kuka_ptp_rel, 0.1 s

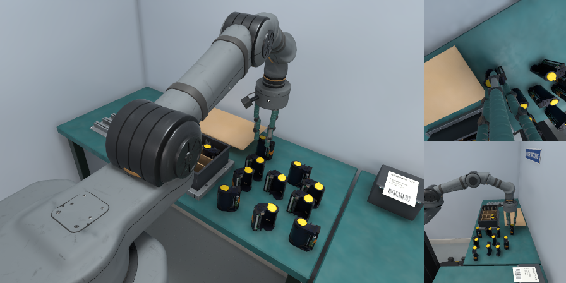R joints -1 -4 67 50 -19 70 -30, 733 43 84, 6 1 -100, 26 -97 1, 37. Torso joints 798. Base. Camera -7 -240 613, 68 45 -58, 57 -82 4

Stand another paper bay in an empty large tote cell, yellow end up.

PTP_REL {A1 0.05, A2 -0.11, A3 -1.69, A4 0.89, A5 -0.29, A6 0.92, A7 -0.25}
GRIP(27.8)
